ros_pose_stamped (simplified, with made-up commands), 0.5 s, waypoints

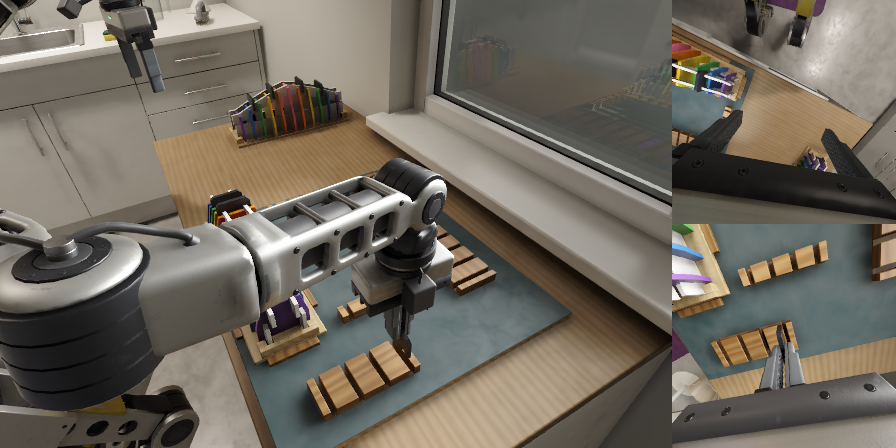R 442 -505 87, 0 0 -100, 97 -26 0, 5. L 391 104 294, 0 0 -100, 0 100 0, 110. Base. Camera 179 -729 528, 48 63 -61, 77 -64 -5
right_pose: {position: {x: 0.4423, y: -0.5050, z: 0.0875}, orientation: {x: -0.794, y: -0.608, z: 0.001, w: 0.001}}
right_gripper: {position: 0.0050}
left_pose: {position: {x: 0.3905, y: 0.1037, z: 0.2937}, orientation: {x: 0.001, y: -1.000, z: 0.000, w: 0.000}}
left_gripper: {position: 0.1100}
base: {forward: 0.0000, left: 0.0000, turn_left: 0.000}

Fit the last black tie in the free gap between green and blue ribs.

right_pose: {position: {x: 0.4094, y: -0.4346, z: 0.1168}, orientation: {x: -0.936, y: -0.353, z: 0.000, w: 0.002}}
right_gripper: {position: 0.0000}
left_pose: {position: {x: 0.3906, y: 0.1036, z: 0.2936}, orientation: {x: 0.001, y: -1.000, z: 0.000, w: 0.000}}
base: {forward: 0.0000, left: -0.0001, turn_left: 0.000}
